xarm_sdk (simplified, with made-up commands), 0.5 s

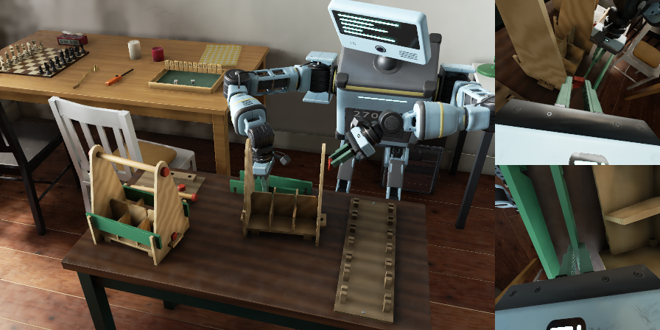R 526 -343 39, 0 9 -100, 100 1 0, 8. L 525 -120 190, 30 -73 -61, -93 -37 0, 21. Base. Camera 1781 -14 1010, -79 -25 -56, -28 96 -2
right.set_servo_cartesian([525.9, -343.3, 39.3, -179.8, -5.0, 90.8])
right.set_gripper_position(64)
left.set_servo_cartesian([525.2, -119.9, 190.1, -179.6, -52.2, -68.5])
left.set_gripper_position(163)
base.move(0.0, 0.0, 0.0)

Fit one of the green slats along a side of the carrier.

right.set_servo_cartesian([527.3, -343.8, 73.8, -180.0, -5.1, 90.8])
right.set_gripper_position(0)
left.set_servo_cartesian([548.1, -115.5, 130.6, -179.4, -51.5, -76.6])
left.set_gripper_position(0)
base.move(-0.1, -0.2, 0.0)
